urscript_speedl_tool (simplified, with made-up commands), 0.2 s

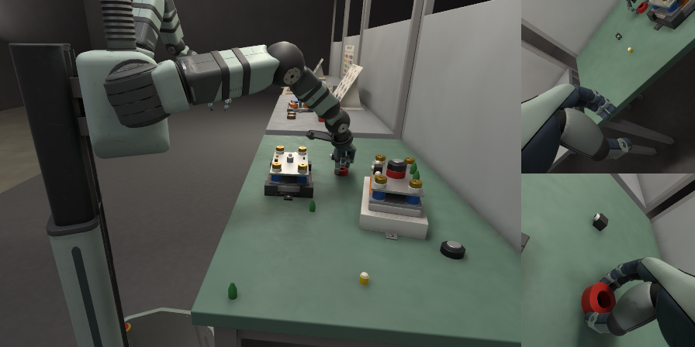R 264 377 994, 0 100 0, 59 0 81, 37, tips 12 14 104, 20 63 105, 5 64 105, -8 34 51. L -164 232 1283, 1 100 0, -100 1 -3, 37, tips 12 -15 105, 20 -64 105, 5 -64 105, -8 -34 55. Base. Camera 1248, 0 37 93, 100 -1 0

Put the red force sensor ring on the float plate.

right: speedl(in_tool([0.000, 0.000, 0.000, 0.00, 0.00, 0.00]), a=5)
right: rq_move(184)
right: set_thumb([0.000, 0.000, 0.000])
right: set_index([0.000, 0.000, 0.000])
right: set_middle([0.000, 0.000, 0.000])
right: set_ring([0.000, 0.000, -0.005])
left: speedl(in_tool([0.000, 0.000, 0.000, 0.00, 0.00, 0.00]), a=5)
left: rq_move(137)
left: set_thumb([0.000, 0.000, 0.000])
left: set_index([0.000, 0.000, 0.000])
left: set_middle([0.000, 0.000, 0.000])
left: set_ring([0.000, 0.000, 0.000])
set_base([0.000, 0.000, 0.00])
